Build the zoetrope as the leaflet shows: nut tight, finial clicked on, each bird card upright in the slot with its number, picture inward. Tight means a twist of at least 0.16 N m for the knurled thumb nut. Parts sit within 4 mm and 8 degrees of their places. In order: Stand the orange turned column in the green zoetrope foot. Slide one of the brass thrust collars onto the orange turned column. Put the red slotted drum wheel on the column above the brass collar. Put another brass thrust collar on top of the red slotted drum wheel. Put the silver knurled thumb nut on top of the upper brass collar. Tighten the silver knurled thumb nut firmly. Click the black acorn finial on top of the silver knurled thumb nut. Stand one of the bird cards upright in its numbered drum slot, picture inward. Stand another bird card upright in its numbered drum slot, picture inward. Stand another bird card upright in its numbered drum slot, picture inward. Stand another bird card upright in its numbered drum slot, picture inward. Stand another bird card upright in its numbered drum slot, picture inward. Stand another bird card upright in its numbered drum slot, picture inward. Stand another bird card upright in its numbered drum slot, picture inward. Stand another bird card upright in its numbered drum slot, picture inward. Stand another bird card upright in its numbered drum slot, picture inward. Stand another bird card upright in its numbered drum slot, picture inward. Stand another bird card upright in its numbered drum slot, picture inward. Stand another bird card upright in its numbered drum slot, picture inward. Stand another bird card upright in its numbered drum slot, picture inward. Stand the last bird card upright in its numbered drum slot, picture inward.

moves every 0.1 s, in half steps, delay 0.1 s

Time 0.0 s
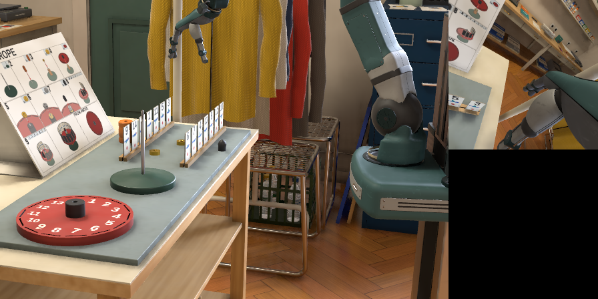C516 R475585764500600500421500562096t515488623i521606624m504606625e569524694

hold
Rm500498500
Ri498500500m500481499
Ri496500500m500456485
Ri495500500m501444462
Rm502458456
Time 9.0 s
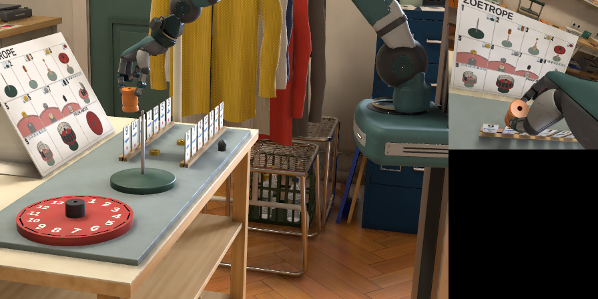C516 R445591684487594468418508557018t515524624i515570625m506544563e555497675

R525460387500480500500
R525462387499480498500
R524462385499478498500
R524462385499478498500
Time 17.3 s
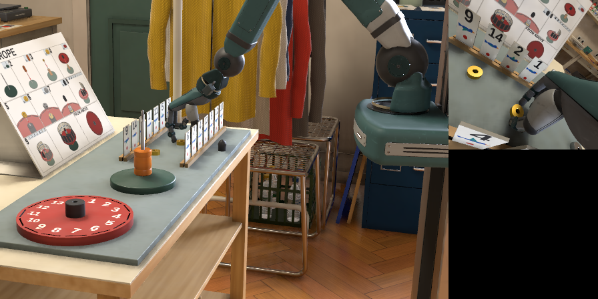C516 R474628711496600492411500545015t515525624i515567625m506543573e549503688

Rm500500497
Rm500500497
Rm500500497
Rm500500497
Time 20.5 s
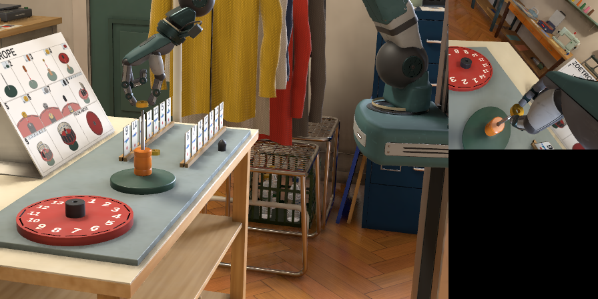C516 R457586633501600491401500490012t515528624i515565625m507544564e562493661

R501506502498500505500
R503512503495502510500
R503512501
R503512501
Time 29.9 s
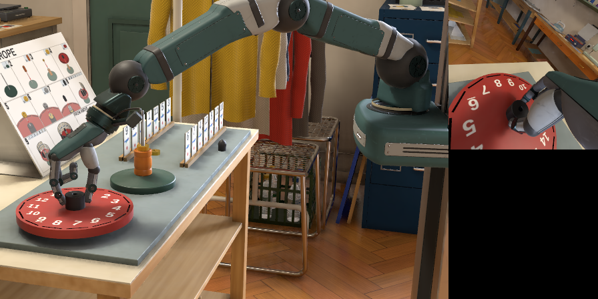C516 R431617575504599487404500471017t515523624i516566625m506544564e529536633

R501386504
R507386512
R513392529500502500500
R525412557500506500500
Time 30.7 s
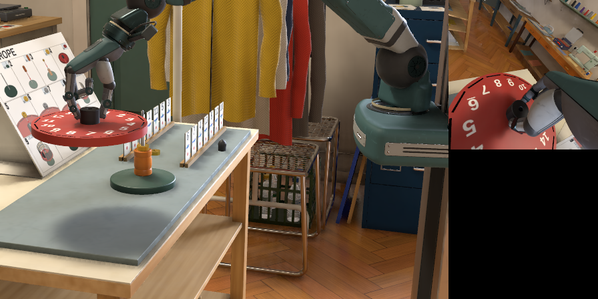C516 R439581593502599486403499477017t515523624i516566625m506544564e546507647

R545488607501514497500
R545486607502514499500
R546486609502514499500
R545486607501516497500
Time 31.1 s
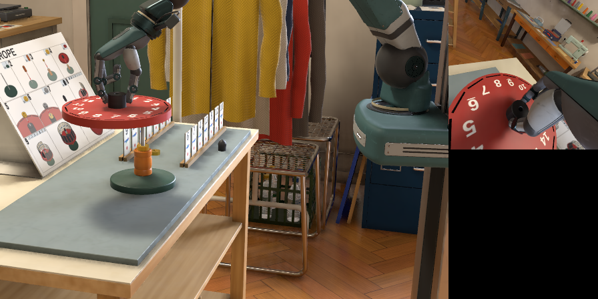C516 R449579615501599486401499487017t515523624i516566625m506544564e557496657

R540490598499516498500
R528504571500512500500
R514518540
R504518516
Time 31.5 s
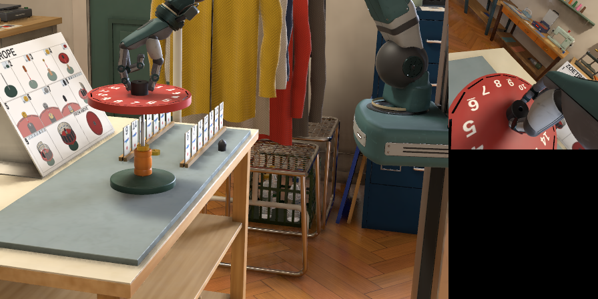C516 R456578631500599485400499496017t515523624i516566625m506544564e564492661

R500506506501500497500
hold
hold
hold
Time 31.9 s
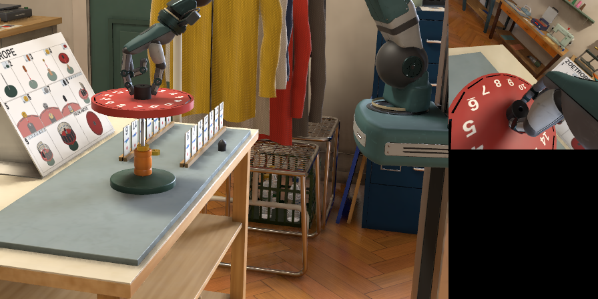C516 R457580633501599486400500497017t515523624i516566625m506544564e564492662

Rt504521494m500501499
R500498500
R498500501
hold
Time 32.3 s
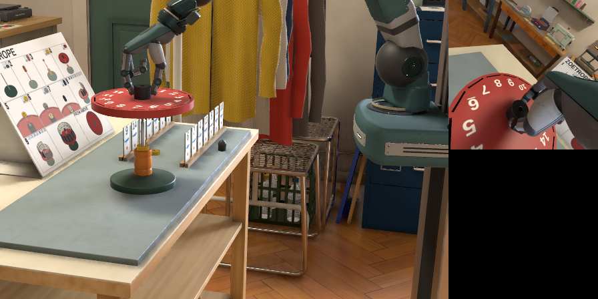C516 R457580633501599486400500497018t516523624i516566625m506545563e564492662

hold
Rt502520494
hold
R503502501
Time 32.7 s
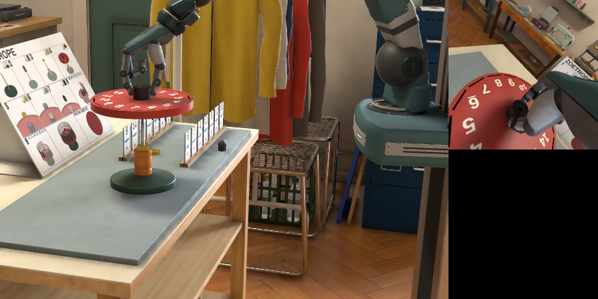C516 R456580633501599486400500497018t516523624i516566625m506545563e564492662

R503508503499502503500
R501512504
R501512502499502503500
R501514502
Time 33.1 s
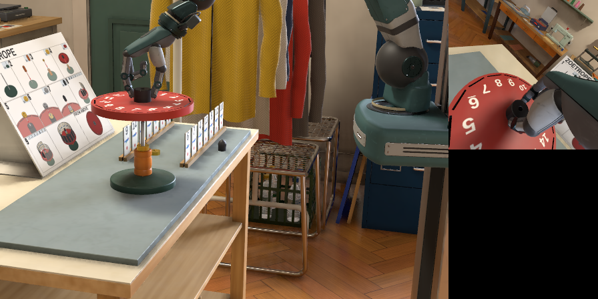C516 R457582633499599486400499497018t516523624i516566625m506545563e563492662

R500516500
R500520500
R502526499
R502532499t501520495
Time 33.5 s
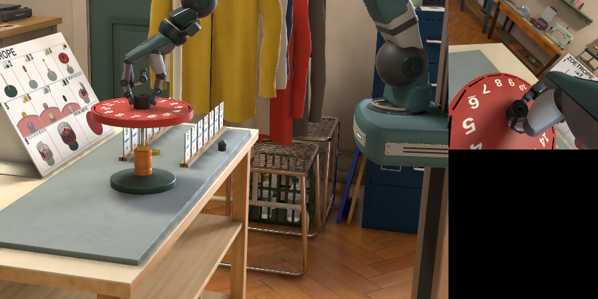C516 R457587633499599485400499498018t516523624i516566625m506545563e561493661

R502538499
R500544500
R500552500
R501548502
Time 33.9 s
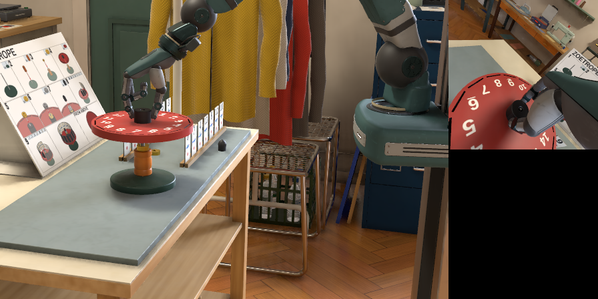C516 R457596633499599485400499498018t515523624i516566625m506545563e557496660

R501532502
R500514500
hold
hold
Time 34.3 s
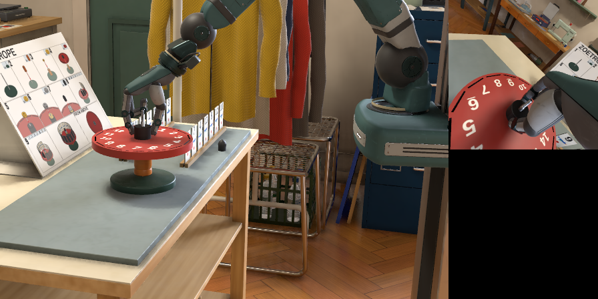C516 R457602633499599485400499498018t515523624i516566625m506545563e555497660

R500502500t502516497i502485496
Rt501505499i501495499
Rt500499500i500501500
Rt500497500i500503500
Rt500495500i500505500
Rt500492500i500510500m500499505
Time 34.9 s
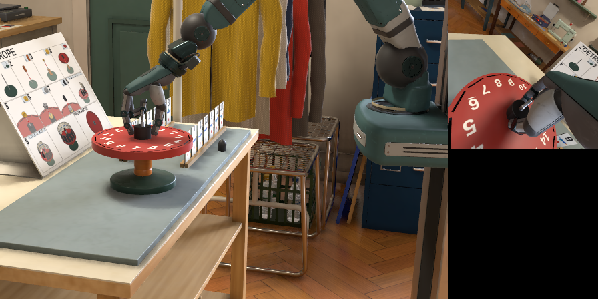C516 R457602633499599485400499498023t515520624i516569625m506545563e555497660

Rt500495500m500498507
Rt500498500i500505500m500498507
Rt500501500m500500506
Rm500500505
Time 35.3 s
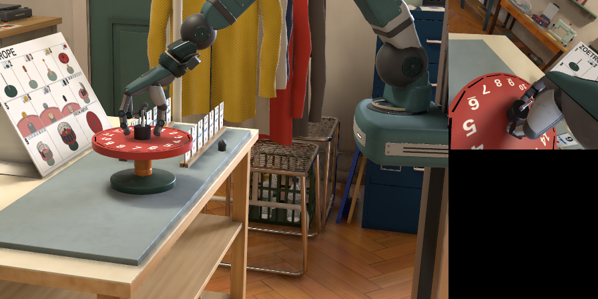C516 R457602633499599485400499498030t515515624i515577625m506543570e555497660

hold
hold
R501484502
R500468506t500505500i500495500
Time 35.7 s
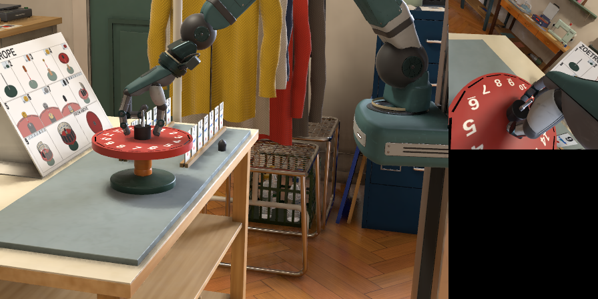C516 R457602633499599485400499498029t515516624i515577625m506543574e555497660

R502464535502504499500
R503474567504506501500i500495500
R503494592508508499500
R506512604508508499500t501508499i501491499m500500498
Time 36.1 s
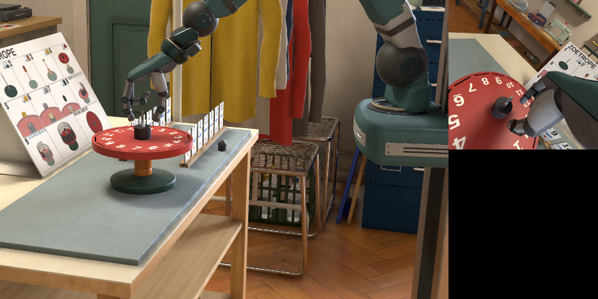C516 R457596645498599488400498502022t515521624i516572626m506543574e559495664

R506524611510510498500t500502500i500496500m500501500
R505526613508510499500t500509499i500491498m500500498
R503526614508510499500t499497500i499504500m500500502
R504528611510510498500
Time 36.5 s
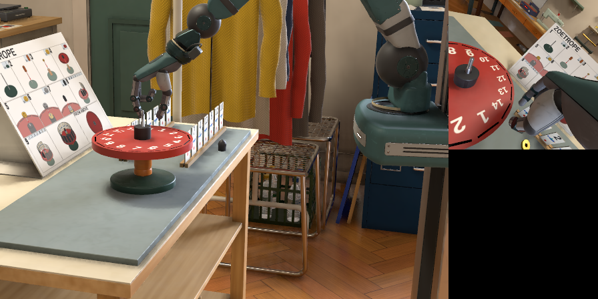C516 R458600664498600494400499508013t515527624i516565625m506544572e558495669

R504542605508510497500t500495501
R504558594508510497500
R502578570
R501586544504504501500
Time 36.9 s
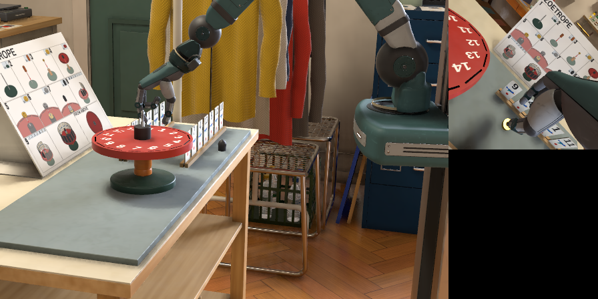C516 R459610684500600499401500515020t515522624i515571625m506543575e554497675

R501574521
R503550509
R501524504
R501508502
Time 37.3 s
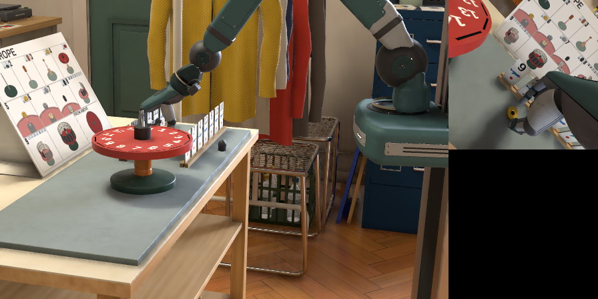C516 R460624688500600500401500516021t515522625i515571625m506543575e545504678

hold
hold
R496508501
R492518501499500498500
R494522500
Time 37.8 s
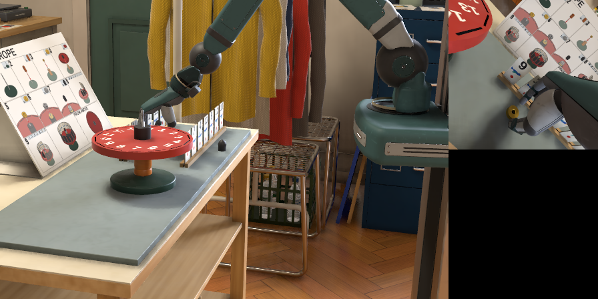C516 R459624688499600500401499516021t515522625i515571625m506543575e545505678

R497518499t500503500i500497500
R500510500t500506499m500500499
R500506500t500505500i500497500
hold
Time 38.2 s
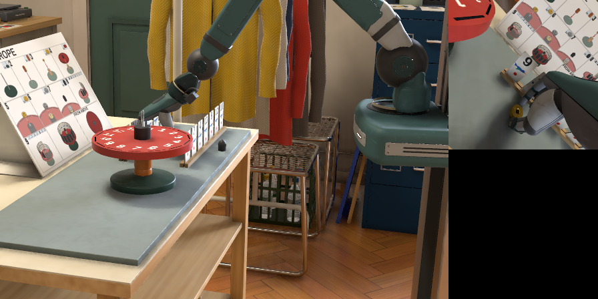C516 R458628688500600500401500516016t515525624i515569625m506543574e542507679

R500502500t500505499i500495499m500500498
R500504500t501508498i501493498m500500497
Ri501493499m500500497
R498504501m500500497
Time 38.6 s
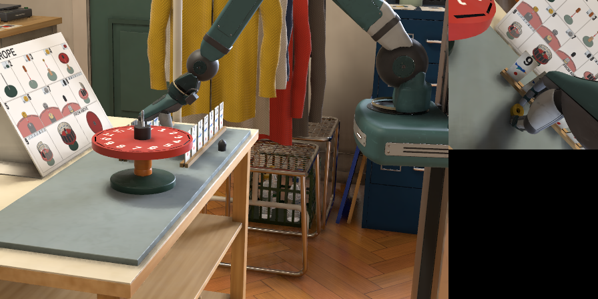C516 R458629688500600500401500516011t515528624i516565624m506543572e542507679

R498504501m500500497
Rt500507499m500500497
Ri500496499m500500497
Rm500500497
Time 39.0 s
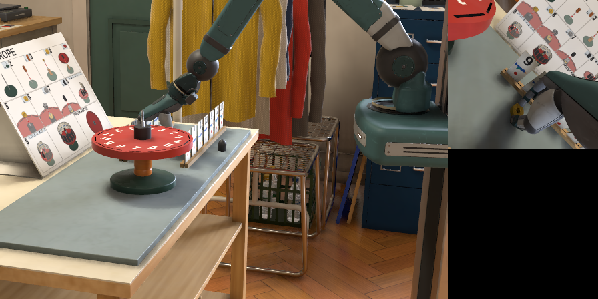C516 R458629688500600500401500516010t515529624i516564625m506543568e542507679

Rt500508498i500495499m500500497
hold
R501498502t501508498m500501498
R501490502
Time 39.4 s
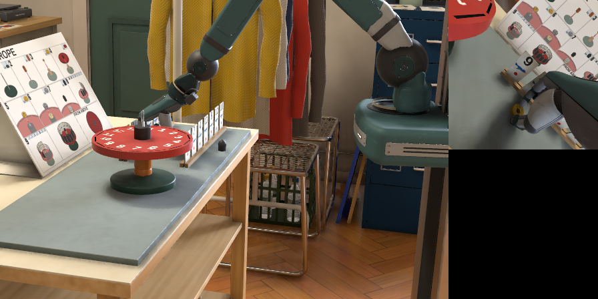C516 R458628688500600500401500516010t515529624i515564625m506543565e542507679

R500472500
R501454496500498500500
R500430481500496500500
R500414464500492500500
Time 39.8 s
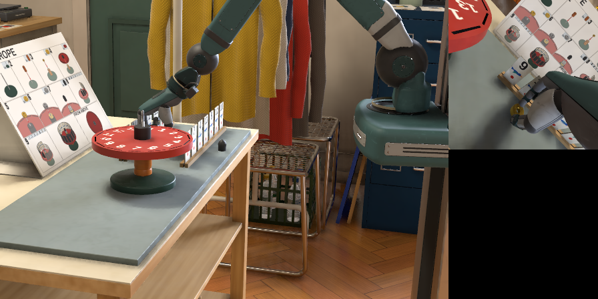C516 R458623688500600500401500515010t515530624i515565625m506544564e545504678

R500414441500488500500
R499424422500484500500
R497436410500482500500
R497444403500480500500
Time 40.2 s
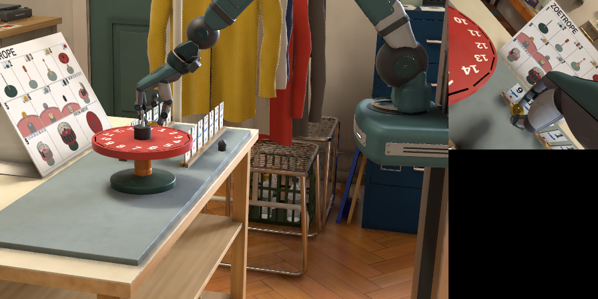C516 R458605675500600500400500506010t515530624i515565625m506544564e556496672

R498446399500480500500
R499448396499480498500
R499448396499480498500
R499448396498482501500
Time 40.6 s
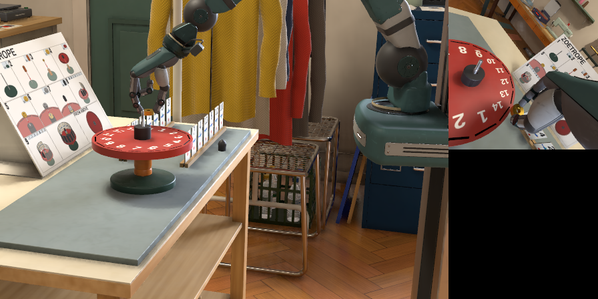C516 R458595657500600501400500493010t515530624i515565625m506544564e559494667

R499448398498482501500
R500454406500482500500
R499478432500488500500
R501504461498494501500
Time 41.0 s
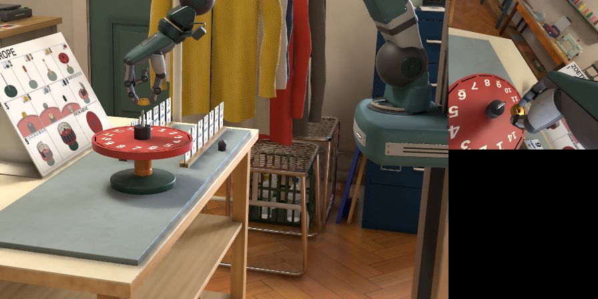C516 R457585638500600501402500480010t515530624i515565625m506544564e562493662

R500512483
hold
hold
hold
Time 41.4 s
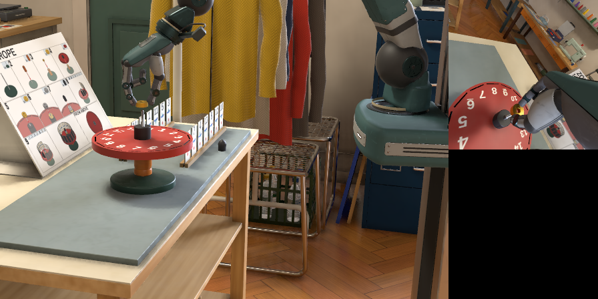C516 R457586633500600500403500477010t515530624i515565625m506544564e561494661

R503506501498502501500
R503512501497504503500
R503516501
R503514501499502503500
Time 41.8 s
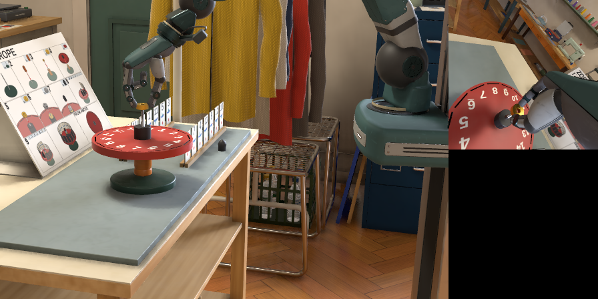C516 R457587633499600499402498479010t515530624i515565625m506544564e561494661

R501512502
R500512500
R500514500
R500516500
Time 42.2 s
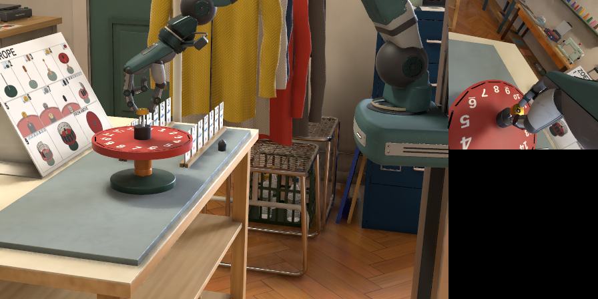C516 R457590633498600498402498479010t515530624i515565625m506544564e560494661

R500516500500500500500
R500516500
R500516500i501493498m500501499
R500516500
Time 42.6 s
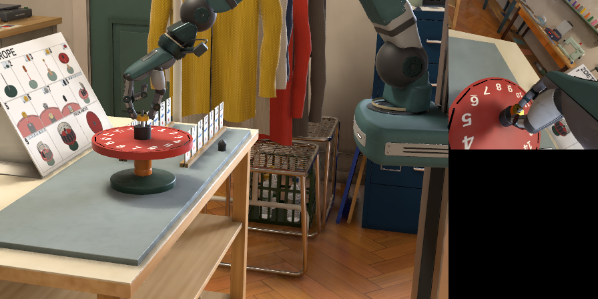C516 R457593633498600498402498479010t515530624i515565625m506544564e559495660

R500514500
R500512500
R500508500
hold
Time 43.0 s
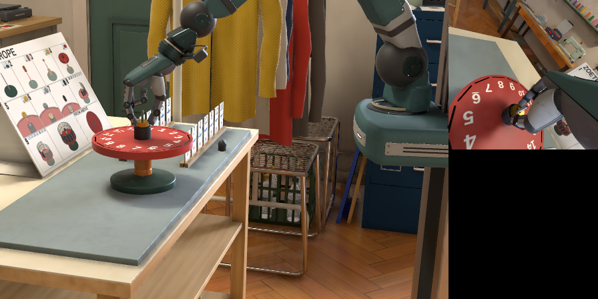C516 R457596633498600498402498479011t515530624i515564625m506545563e557496660

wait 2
Rt500503499i500497499
Rt500499500i500499500
Rt500498500i500502500
Rt500496500i500504500
Rt500493500i500507500m500500502
Rm500499506
